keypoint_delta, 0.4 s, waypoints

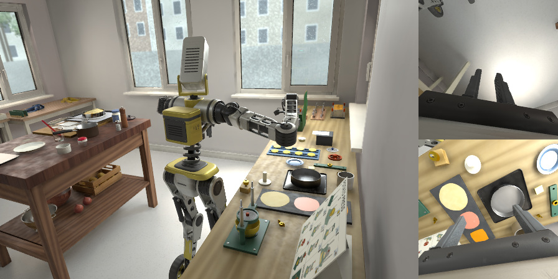R 385 537 1387, 0 100 0, 58 0 82, 95. L -44 670 1917, 0 100 0, -40 0 92, 28. Base. Camera 807, -2 35 94, 100 6 0

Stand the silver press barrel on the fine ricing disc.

R499500498501500500501500500 L500499498500499502500500502 B529501513
